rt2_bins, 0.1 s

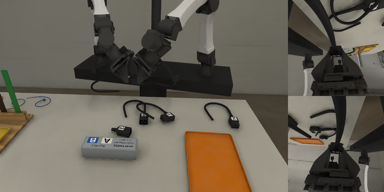R 363 -36 128, 1 71 -70, -100 1 -1, 32. L 364 27 130, -1 -70 -71, 100 -1 1, 34. Camera 1193 266 539, -84 -23 -49, -26 97 -1

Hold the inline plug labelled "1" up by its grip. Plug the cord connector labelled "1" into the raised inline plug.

0 128 128 128 128 128 128 180 128 128 128 128 128 128 173
